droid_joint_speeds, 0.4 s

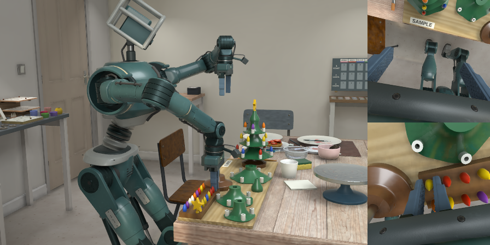R joints 95 36 -123 106 -94 60 -111, 421 -163 42, 0 0 -100, 1 -100 0, 15. L joints 111 55 -82 115 113 -107 65, 370 219 345, 0 -1 -100, 1 -100 1, 110. Torso joints 371. Base. Camera 787 -1558 535, -32 93 -18, 95 32 -2

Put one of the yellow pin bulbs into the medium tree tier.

[0.00, 0.00, 0.00, 0.00, 0.00, 0.00, 0.00, 0.93, 0.00, 0.00, 0.00, 0.00, 0.00, 0.00, 0.00, 0.00, 0.000, 0.000, 0.000, 0.000]
